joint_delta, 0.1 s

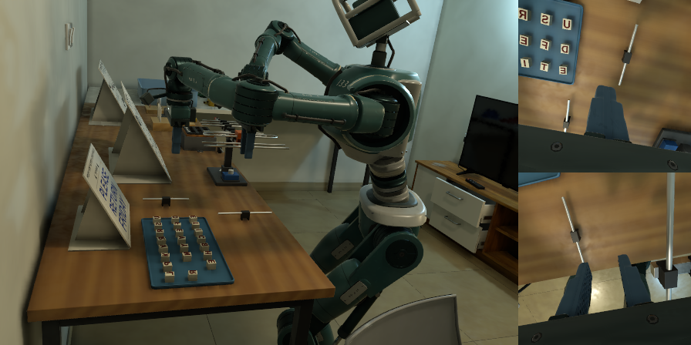R joints 119 -3 -111 95 119 -69 63, 357 83 179, 0 -1 -100, 40 -92 1, 32. L joints 93 31 -87 79 92 -95 70, 539 156 183, 1 -1 -100, 36 -93 1, 0. Torso joints 353. Base. Camera 249 1318 509, 5 -95 -30, -99 -9 11

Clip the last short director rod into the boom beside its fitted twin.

R452433472467465544535500 L500500500501500500500500 B500500500
